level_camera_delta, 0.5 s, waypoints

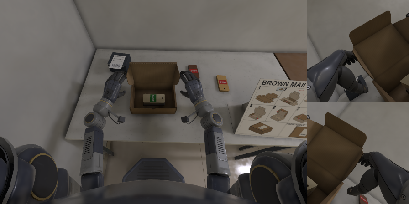R 142 545 420, -31 54 78, -20 -84 51, 83, tips 15 -2 124, 22 96 125, 4 96 125, -12 97 122, -28 97 106. L -143 545 420, 32 54 78, -20 84 -51, 83, tips 15 2 124, 22 -95 125, 4 -96 126, -13 -96 121, -28 -97 106. Base. Head 0 60. Camera 681, 0 87 50, 100 0 0

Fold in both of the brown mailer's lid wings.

R473499490500489499501t500500500i501500500m500500500r500500500l500500500 L527500489500511501501t501500500i501499500m500500500r500499500l500500500 B500500500 E500500
